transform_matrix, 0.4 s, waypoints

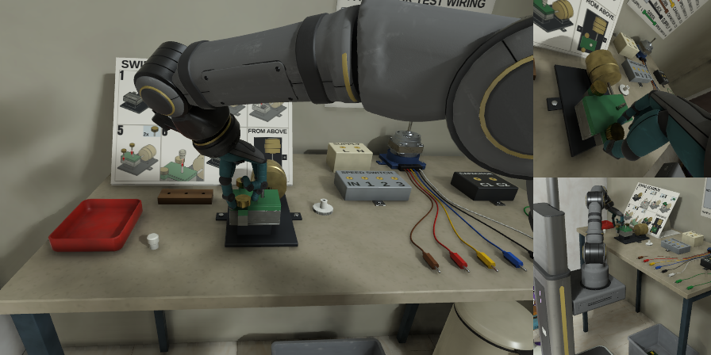R 395 317 940, 0 0 -100, 55 -83 0, 17, tips 13 18 105, 13 60 105, 6 37 62. Base. Camera -33 319 1179, 90 -8 -42, -7 -100 4
matrix: 0.834 0.552 0.002 0.395 0.552 -0.834 0.004 0.317 0.004 -0.002 -1.000 0.940; gripper: 0.017; thumb: 0.013 0.018 0.105; index: 0.013 0.060 0.105; middle: 0.006 0.037 0.062
base: 0.000 0.000 0.000

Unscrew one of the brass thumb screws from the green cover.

matrix: 0.833 0.553 0.002 0.395 0.553 -0.833 0.004 0.317 0.003 -0.002 -1.000 0.941; gripper: 0.012; thumb: 0.013 0.020 0.105; index: 0.013 0.052 0.105
